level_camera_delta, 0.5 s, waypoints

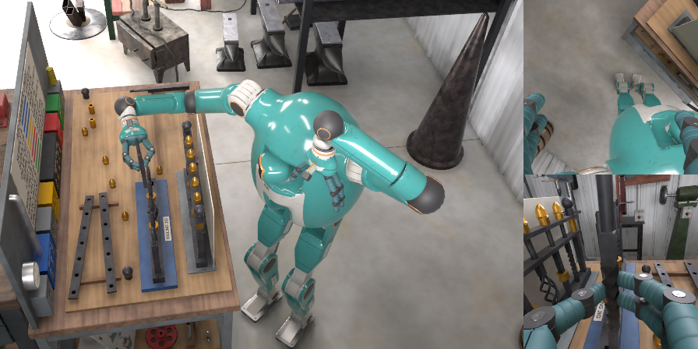R -309 1389 1307, 34 23 -91, -94 4 -34, 7, tips 0 -12 144, 12 12 146, -12 12 146. L 211 1170 1031, 0 100 0, -78 0 63, 126, tips 0 75 145, 12 -74 147, -12 -74 147. Base. Camera 2446, 4 73 68, 100 -6 0

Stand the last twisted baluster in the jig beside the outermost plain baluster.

R501526489495497504493t500528483i500475487m500477488 L500500501499500501500 B500500500
